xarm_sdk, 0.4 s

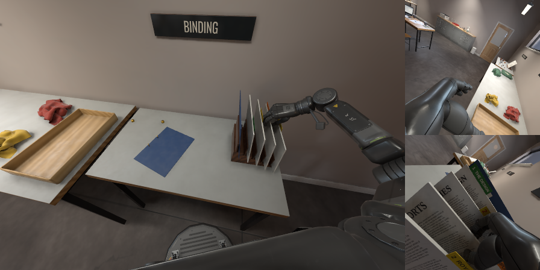R 492 -428 1001, 32 7 -94, 26 95 16, 20, tips 15 29 124, 23 65 125, 6 64 125, -10 40 66, -22 39 60. L 235 465 1393, 84 28 -47, 34 -94 6, 96, tips 15 12 123, 21 -106 124, 4 -106 125, -13 -107 122, -28 -104 102. Base. Head -10 48. Camera 68 -15 1463, 66 -12 -74, -17 -98 0
right.set_servo_cartesian([492.2, -427.9, 1001.3, 170.6, 16.8, 161.9])
right.set_gripper_position(180)
right.move_thumb(15.2, 29.0, 124.0)
right.move_index(23.3, 64.6, 125.0)
right.move_middle(5.9, 64.1, 124.9)
right.move_ring(-9.8, 40.3, 65.8)
right.move_little(-21.5, 39.1, 59.9)
left.set_servo_cartesian([235.4, 465.4, 1393.2, 173.3, -61.5, 25.9])
left.set_gripper_position(850)
left.move_thumb(15.0, 12.0, 123.1)
left.move_index(21.1, -105.6, 124.2)
left.move_middle(3.9, -106.2, 125.3)
left.move_ring(-12.6, -106.9, 121.5)
left.move_little(-28.2, -104.4, 102.2)
base.move(0.0, 0.0, 0.0)
head.move(-10.0, 48.0)

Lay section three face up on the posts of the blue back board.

right.set_servo_cartesian([493.4, -427.7, 1002.3, 170.6, 16.8, 161.9])
right.set_gripper_position(178)
right.move_thumb(15.1, 28.9, 123.9)
right.move_index(23.3, 64.8, 125.0)
right.move_middle(5.9, 64.2, 125.0)
right.move_ring(-9.9, 40.6, 66.2)
right.move_little(-21.3, 39.1, 60.0)
left.set_servo_cartesian([235.4, 465.4, 1393.2, 173.2, -61.4, 26.0])
base.move(0.0, -0.2, 0.0)
